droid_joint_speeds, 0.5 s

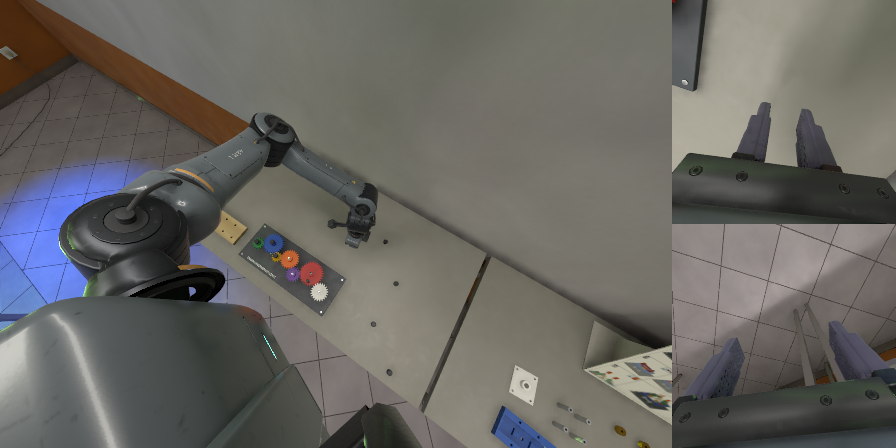R joints -37 90 -57 119 5 -29 88, 20 -440 95, 0 0 -100, 0 100 0, 94. L joints 60 39 -100 91 -60 -24 80, 399 209 95, 0 0 -100, 85 52 0, 31. Torso joints 623. Base. Head 54 69. Camera 193 45 930, 21 29 -93, 81 -59 0

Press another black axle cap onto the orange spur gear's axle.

[0.00, 0.00, 0.00, 0.00, 0.00, 0.00, 0.00, 0.00, 0.08, -0.64, 0.02, -1.03, -0.01, 0.35, -0.29, 0.67, 0.000, 0.000, 0.000, 0.000, 0.00, 0.00]
